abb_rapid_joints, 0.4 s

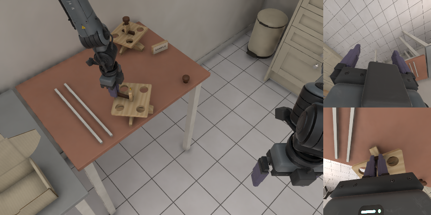R joints -33 78 -60 98 3 -19 10, -5 -485 98, 0 0 -100, -96 29 0, 11. L joints 24 -9 -40 90 21 -115 21, 463 -32 363, 0 0 -100, 0 -100 0, 94. Torso joints 767. Base. Camera 687 -293 935, -59 0 -81, 0 100 0
T_ROB_R: MoveAbsJ [-32.6,77.9,-60.0,98.4,3.4,-18.6,9.6], vmax, fine, tool0;
T_ROB_R: g_MoveTo 10.9;
T_ROB_L: MoveAbsJ [23.6,-8.6,-39.6,90.0,20.8,-115.1,20.7], vmax, fine, tool0;
T_ROB_L: g_MoveTo 94.0;
Set_torso [766.5];
Set_base [0.0,0.0,0.0];

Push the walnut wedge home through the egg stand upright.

T_ROB_R: MoveAbsJ [-32.9,77.6,-60.2,98.9,4.3,-19.4,9.2], vmax, fine, tool0;
T_ROB_R: g_MoveTo 0.0;
